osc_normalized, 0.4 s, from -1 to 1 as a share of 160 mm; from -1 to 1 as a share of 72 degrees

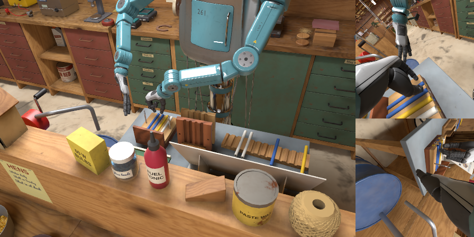R 473 -320 73, 73 -33 -60, 17 94 -31, 28, tips 55 104 74, 27 143 97, 4 150 107. L 401 -98 72, -9 -1 -100, -25 97 1, 10, tips 15 -29 125, 15 -63 126, 7 -44 66. Base. Camera 1099 591 835, -59 -49 -64, -59 80 -6

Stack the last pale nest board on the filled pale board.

[0.000, 0.000, 0.000, 0.000, 0.000, 0.000, 0.43, 0.000, 0.000, 0.000, 0.000, 0.000, 0.000, 0.000, 0.000, 0.000, 0.003, 0.003, 0.082, 0.000, 0.000, 0.000, 0.87, -0.001, -0.009, 0.003, 0.000, 0.000, 0.000, 0.000, 0.014, 0.029, 0.000, 0.000, 0.000]
